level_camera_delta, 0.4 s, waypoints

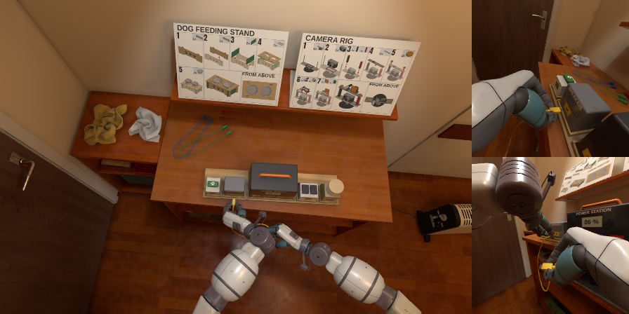R 141 1413 178, -76 65 -4, -39 -40 83, 3, tips 22 42 153, 24 75 155, 9 56 79. L 0 1373 318, 0 71 71, 100 0 -1, 0, tips 22 -44 153, 24 -72 155, 9 -56 79. Base. Camera 2181, 1 93 38, 100 -1 0

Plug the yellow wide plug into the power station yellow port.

R500500500500500500497t501511497i502489497m500499501 L500500503500500500501t504476491i504524491m500500500 B500500500
